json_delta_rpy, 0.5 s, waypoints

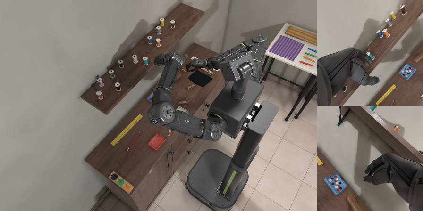R 453 -196 579, 47 17 -87, 82 30 50, 4, tips 12 31 105, 20 47 105, 5 48 105, -9 34 56, -18 33 50. L 474 52 839, 17 -5 -98, -95 24 -18, 40, tips 12 -13 105, 20 -66 106, 5 -66 105, -8 -34 55, -18 -33 50. Base. Camera -154 796 1903, 38 -41 -83, -80 -60 -7

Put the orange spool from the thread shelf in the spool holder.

{"right": {"position": {"x": -0.1, "y": -0.4, "z": 0.1}, "rotation": {"roll": -0.1, "pitch": -0.1, "yaw": 0.0}, "thumb": {"thumb_x": 0.4, "thumb_y": 0.3, "thumb_z": -0.6}, "index": {"index_x": 0.8, "index_y": 0.4, "index_z": 0.7}, "middle": {"middle_x": 0.0, "middle_y": -0.1, "middle_z": -0.1}, "ring": {"ring_x": -0.3, "ring_y": -0.1, "ring_z": 0.0}, "little": {"little_x": 0.3, "little_y": 0.0, "little_z": 0.0}}, "left": {"position": {"x": 111.9, "y": -162.3, "z": 8.6}, "rotation": {"roll": -1.5, "pitch": -5.0, "yaw": 2.4}, "grip": 0.51, "thumb": {"thumb_x": 0.1, "thumb_y": 0.2, "thumb_z": 0.0}, "index": {"index_x": 0.0, "index_y": -0.1, "index_z": 0.0}, "middle": {"middle_x": 0.0, "middle_y": -0.1, "middle_z": 0.0}, "ring": {"ring_x": 0.0, "ring_y": 0.0, "ring_z": 0.1}, "little": {"little_x": 0.2, "little_y": 0.0, "little_z": -0.7}}, "base": {"forward": -0.1, "left": -0.1, "turn_left": 0.0}}
